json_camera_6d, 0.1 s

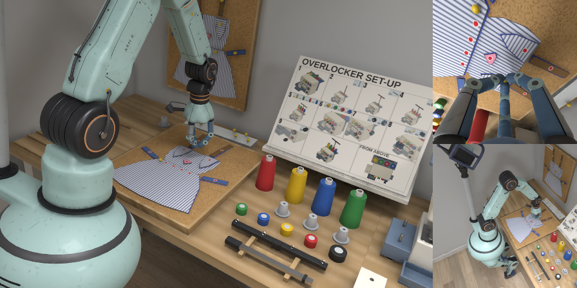R -63 -3 1238, -8 86 50, 52 -39 76, 5, tips 0 -9 146, 10 6 146, -9 5 146. Base. Camera 668, 9 -87 -49
{"arm": {"position": [-0.063, -0.003, 1.238], "rotation": [-0.850, -0.318, 0.421, 0.522, -0.393, 0.757], "gripper": 0.005, "thumb": [0.000, -0.009, 0.146], "index": [0.010, 0.006, 0.146], "middle": [-0.009, 0.005, 0.146]}, "base": [0.000, 0.000, 0.000]}

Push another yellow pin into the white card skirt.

{"arm": {"position": [-0.085, 0.018, 1.200], "rotation": [-0.850, -0.318, 0.421, 0.522, -0.386, 0.761], "gripper": 0.000, "thumb": [0.000, -0.002, 0.142], "index": [-0.001, 0.000, 0.141], "middle": [0.002, 0.001, 0.140]}, "base": [0.000, 0.000, 0.000]}
